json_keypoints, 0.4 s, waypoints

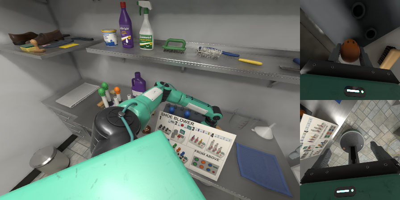R 500 -39 457, 0 0 -100, 0 -100 0, 110. L 652 314 53, 0 0 -100, 100 -5 0, 48. Base. Head 65 40. Camera 94 78 756, 32 69 -65, 91 -42 0
{"right": {"points": [500.3, -38.3, 577.3, 500.0, 26.4, 457.2, 500.0, -103.6, 457.4]}, "left": {"points": [651.9, 314.3, 173.3, 686.4, 312.2, 53.5, 618.3, 315.9, 53.2]}, "base": [0.0, 0.0, 0.000], "head": [1.133, 0.703]}

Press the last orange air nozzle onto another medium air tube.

{"right": {"points": [499.5, -38.7, 577.7, 499.4, 26.2, 457.7, 499.4, -103.8, 457.8]}, "left": {"points": [633.5, 331.1, 269.1, 663.3, 330.0, 149.2, 604.7, 332.3, 149.0]}}
